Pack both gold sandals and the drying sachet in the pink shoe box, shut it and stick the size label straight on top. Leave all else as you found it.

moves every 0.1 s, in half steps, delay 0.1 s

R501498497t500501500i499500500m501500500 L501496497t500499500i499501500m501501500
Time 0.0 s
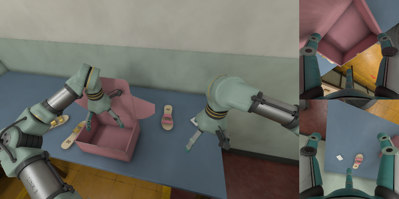C546 R546617315500600500410500543142t500418647i571541647m429541647e601566271 L446624343500600500590500457142t500582647i571459647m429459647e401588294

R509500496t500509500i492496500m508496500 L502496496t500491500i492505500m508505500
R523502495500498500500t500512500i490494500m510494500 L506498494500502500500t500488500i490506500m510506500
R545506492t500511500i491494500m509494500 L509500492t500489500i490505500m510505500
R569510488500496500500t500508499i491495499m509495499 L514500488500504500500t500492500i491505500m509505500
R587514486500494500500t500506500i491495500m509495500 L517500489500506500500t500494500i490505500m510505500
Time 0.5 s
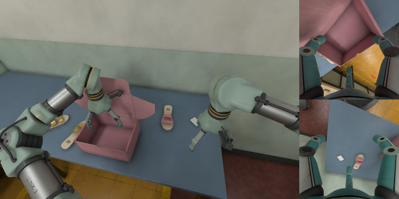C546 R550618315500600500409500542125t500430647i561535647m439535647e604567270 L447624342500600500590500457125t500571647i561465647m439465647e401588294

R594516486500494500500t500505500i491495500m509495500 L518500488500506500500t500495500i490506500m510506500
R595516488500494500500t500506500i490494500m510494500 L518500488500506500500t500495500i492505500m508505500
R594516486500494500500t500507500i490494500m510494500 L517500486500506500500t500493500i496502500m504502500
R594516486500494500500t500508500i490494500m510494500 L517502486500506500500t500492500i497502500m503502500
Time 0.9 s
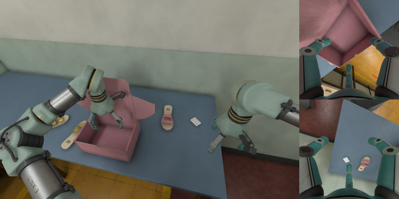C546 R566621313500600500408500539104t500437647i550529647m450529647e617571265 L450625341500600500589500454103t500563647i550471647m450471647e401588295

R594516486500494500500t500508500i491495500m509495500e560538468 L517502486500506500500t500499500i495503500m505503500
R595516488500494500500t500508500i496498500m504498500 L518502488500506500500t500489500i479512497m521512497
R595518488500494500500t500508500i496498500m504498500 L518500488502506499500t500498500i500500499m500500499
R595516488500494500500t500508500 L517500486500506500500t500489499i492505499m508505499
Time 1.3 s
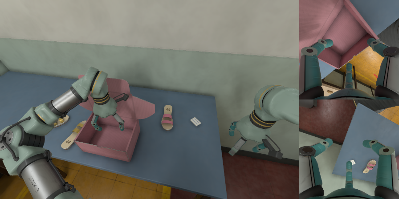C546 R582625311499600500406499535081t500447647i540523647m460523647e629577258 L453626339500600500587500450087t500557647i542475647m458475647e402588295

R594516486501494497500t500502500i493496499m507496499 L517502486500506500500t500502500i511494501m489494501
R594516486501494497500t500513498i480488495m520488495 L517502486500506500500
R594516486500494500500t500504499i496497499m504497499 L517502486500506500500t500505500
R595516488500494500500t500502500i505503501m494503501 L517500486500506500500
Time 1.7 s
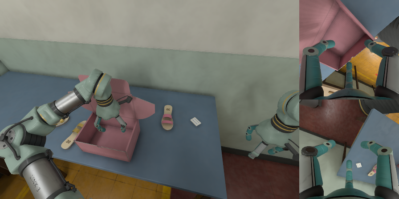C546 R599628309500600500405500532064t500455647i532519646m468519646e638582251 L456627337500600500585500447086t500552647i544475647m456475647e403588296

R595516488500494500500 L518500488500506500500
R594516486i507504501m493504501 L518500488500506500500
R594516486500494500500 L518502488500506500500
R594516486500494500500e522536476 L516502487
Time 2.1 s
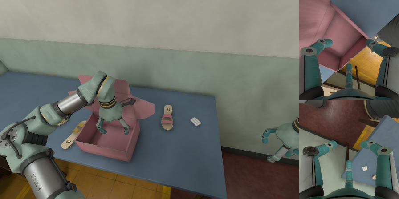C546 R616631307500600500404500528069t500457646i536521647m463521647e644586244 L459627335500600500583500444093t500555647i547473647m453473647e403588297

R595516488502494499500 L512500490500504500500
R595518488502494499500
R594518486
R594516486499494498500
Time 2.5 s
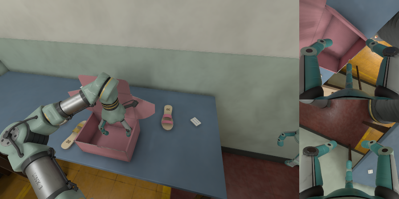C546 R633635306499600500403499525071t500457646i537522647m462522647e649592238 L461628334500600500581500442093t500555647i547473647m453473647e404588297

R594516486499494498500
R594516486500494500500 L501498497
R594516486502494499500
R581514488
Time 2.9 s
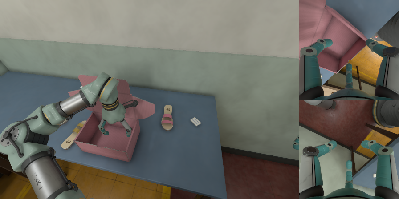C546 R650638304500600500402500521071t500457646i537522647m462522647e651596235 L461628334500600500581500442093t500555647i547473647m453473647e404588297

R561510491502496499500
R536506493
R517500496
hold
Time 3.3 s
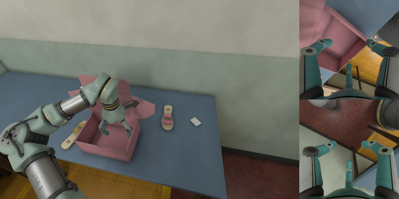C546 R663641302499600500402499518071t500457646i537522647m462522647e651599234 L462628333500600500581500442093t500555647i547473647m453473647e404588297

hold
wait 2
L501496497
R498496497 L499494496
hold
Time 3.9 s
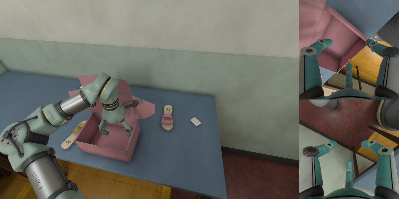C546 R663641302500600500402500518071t500457646i537522647m462522647e651599234 L461628333500600500581500442093t500555647i547473647m453473647e404588297

R499496496
R499496496
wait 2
B500501500
B500506502
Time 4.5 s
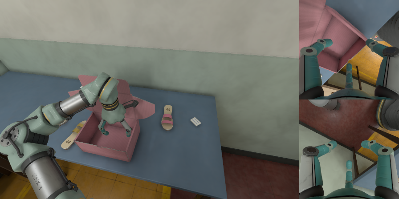C546 R663640302500600500402500518071t500457646i537522647m462522647e651598234 L461628333500600500581500442093t500555647i547473647m453473647e404588297

B501515506
B502526510
B503537513
B503546516
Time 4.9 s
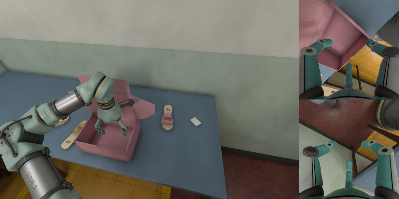C546 R655641308499600501401499517071t500457646i537522647m462522647e641598243 L453627335499600500582501443093t500555647i547473647m453473647e392588299

B504553519
B504559521
B504564523
B504566524
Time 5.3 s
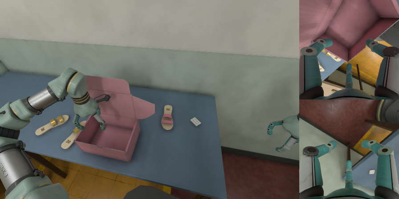C546 R631640325500600500401500511071t500457646i537522647m462522647e624598257 L428628342500600500585500448093t500555647i547473647m453473647e373588302

B504567525
B504566524
B504563523
B504559521
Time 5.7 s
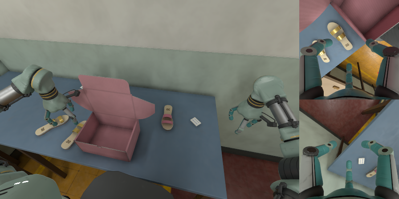C546 R596640347500600500400500504071t500457646i537522647m462522647e595598278 L393628349500600500589500454093t500555647i547473647m453473647e341588305

R504498495500500500500 B503553519
B503545516
B502536513
B502526510
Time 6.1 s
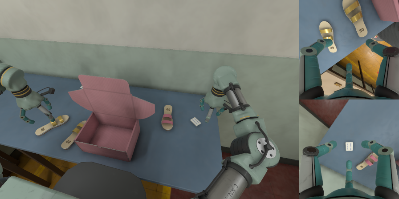C546 R567640362500600500400500498071t500457646i537522647m462522647e570598293 L364628352500600500591500459093t500555647i547473647m453473647e315588306

R505500497 B501515506
hold
hold
hold
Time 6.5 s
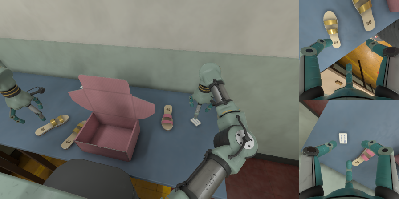C546 R558640367500600500400500497071t500457646i537522647m462522647e562599298 L355628353500600500592500461093t500555647i547473647m453473647e307588306

L499498498
hold
hold
hold
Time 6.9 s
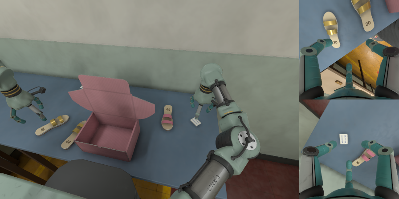C546 R559640366500600500400500497071t500457646i537522647m462522647e562598298 L355627353500600500592500461093t500555647i547473647m453473647e307588305

hold
R505522511 L513510494
R509546525 L526526492
R510578541 L547552488
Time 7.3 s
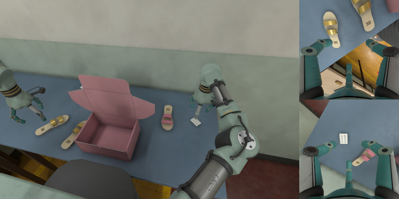C546 R559641367500600500400500497071t500457646i537522647m462522647e562599298 L356628353500600500592500461093t500555647i547473647m453473647e307588306

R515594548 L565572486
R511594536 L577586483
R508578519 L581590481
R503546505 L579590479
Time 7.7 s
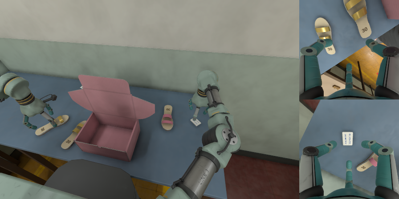C546 R561656375499600499400499497071t500457646i537522647m462522647e554607305 L366640351499600499592500461093t500555647i547473647m453473647e309591310

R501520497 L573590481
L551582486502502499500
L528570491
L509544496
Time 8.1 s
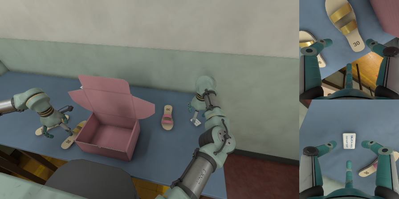C546 R561663376500600500400500497071t500457646i537522647m462522647e553611306 L379656348499600500592500461093t500555647i547473647m453473647e315596319

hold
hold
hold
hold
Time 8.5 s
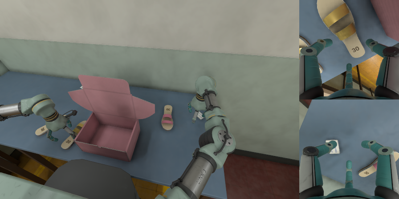C546 R561663376500600500400500497071t500457646i537522647m462522647e554611306 L380662348500600500592500460093t500555647i547473647m453473647e316599320

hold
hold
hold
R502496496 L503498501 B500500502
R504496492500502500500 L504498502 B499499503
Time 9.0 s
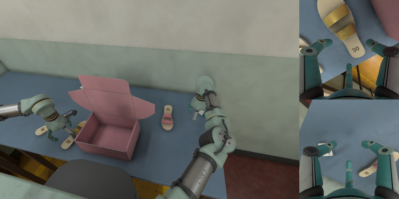C546 R561663376500600500400500497071t500457646i537522647m462522647e554611306 L380662348500600500592500460093t500555647i547473647m453473647e316599320

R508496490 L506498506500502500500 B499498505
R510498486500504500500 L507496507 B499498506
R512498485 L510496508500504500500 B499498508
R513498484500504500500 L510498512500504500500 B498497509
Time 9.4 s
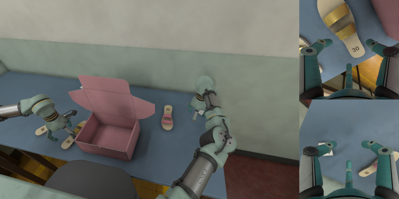C546 R561663376500600500400500497071t500457646i537522647m462522647e554611306 L380662348500600500592500461093t500555647i547473647m453473647e316599319

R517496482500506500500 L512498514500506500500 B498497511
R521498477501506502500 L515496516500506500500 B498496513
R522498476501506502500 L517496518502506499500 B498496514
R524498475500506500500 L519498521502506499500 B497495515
